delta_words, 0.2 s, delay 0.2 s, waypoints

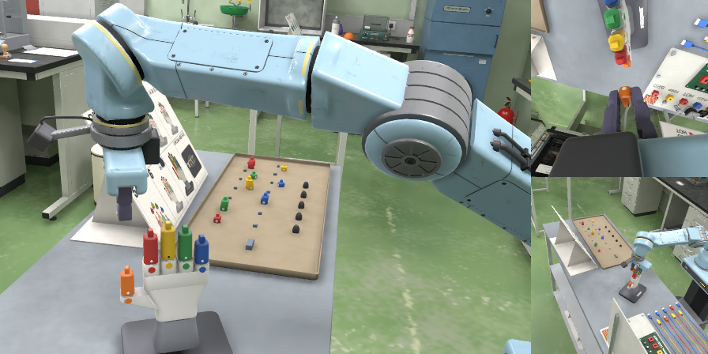R -162 285 609, -4 99 13, 30 13 -94, 15. Base. Camera 1430, 2 37 93, 100 -7 0

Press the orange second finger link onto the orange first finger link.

R left 1 down 1 away 2 tipnear 1 close 15 B500498500
